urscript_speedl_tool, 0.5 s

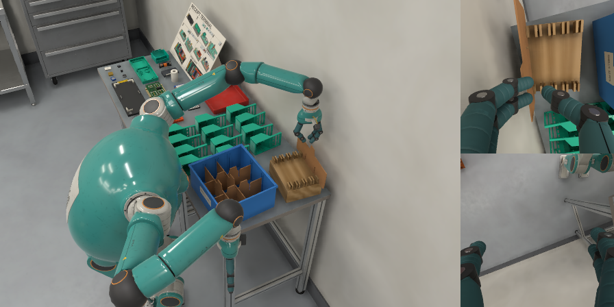R -1 1158 733, -1 100 0, -8 0 100, 126, tips 0 -75 146, 12 74 147, -12 74 147. L 295 1190 1301, 5 100 0, -98 5 -18, 9, tips 0 14 145, 12 -13 146, -12 -13 146. Base. Camera 2201, 0 70 72, 100 0 0

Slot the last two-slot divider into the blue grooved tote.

speedl(in_tool([0.000, 0.000, 0.000, 0.00, 0.00, 0.00]), a=5) # right
rq_move(0) # right
set_thumb([0.000, 0.000, 0.000]) # right
set_index([0.000, 0.000, 0.000]) # right
set_middle([0.000, 0.000, 0.000]) # right
speedl(in_tool([-0.003, -0.026, 0.001, 0.00, -0.01, -0.24]), a=5) # left
rq_move(235) # left
set_thumb([0.000, 0.000, 0.000]) # left
set_index([0.000, 0.000, 0.000]) # left
set_middle([0.000, 0.000, 0.000]) # left
set_base([0.000, 0.000, 0.000])
